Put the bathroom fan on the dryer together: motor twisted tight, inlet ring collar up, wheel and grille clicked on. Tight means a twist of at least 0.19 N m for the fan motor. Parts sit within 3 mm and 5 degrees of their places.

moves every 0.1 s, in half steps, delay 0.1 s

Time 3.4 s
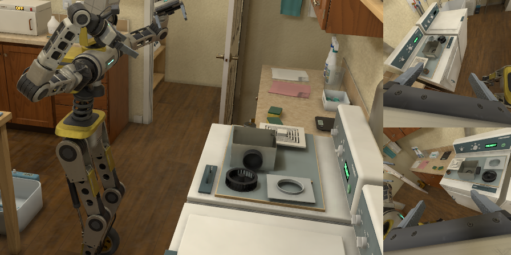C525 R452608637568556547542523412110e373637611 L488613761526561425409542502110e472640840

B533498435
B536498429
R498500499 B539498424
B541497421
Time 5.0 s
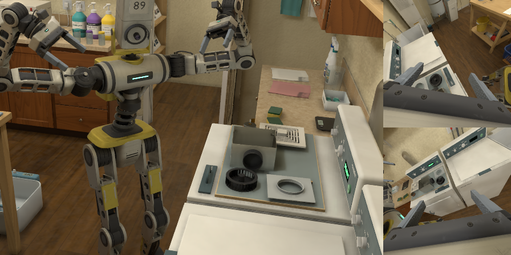C525 R415608596582556490473523407110e340637628 L524613664469561427434541562110e564640737

hold
R500500500
hold
hold
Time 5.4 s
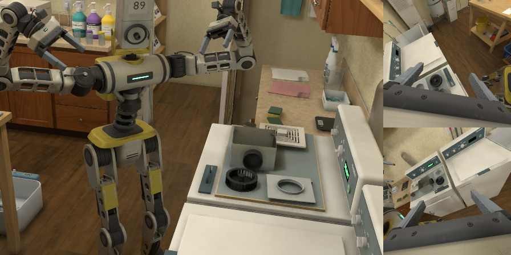C525 R415608596582556490473523407110e340637628 L525613665469561427434542562110e564640738

hold
L507510508504494502500
L517522518507484504497
L534540534513472509500
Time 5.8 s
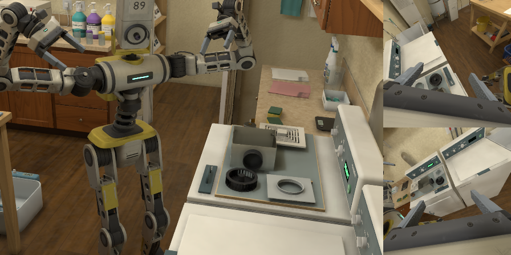C525 R415608596582556490473523407110e340637628 L526616666472562427430539560107e564641741

L547556548519460515497
L558568558523452517500
L561574564526448516497
L560576566527446517500
